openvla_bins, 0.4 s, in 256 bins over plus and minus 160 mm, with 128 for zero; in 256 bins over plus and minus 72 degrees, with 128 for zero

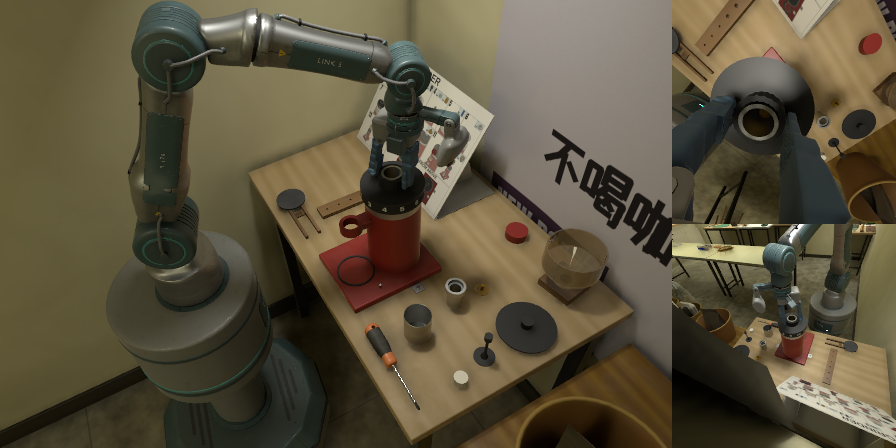R 140 -91 1044, 10 68 73, 84 33 -42, 58. Base. Camera 980, -10 -68 -73

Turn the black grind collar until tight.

125 131 126 130 142 142 138 128 128 128
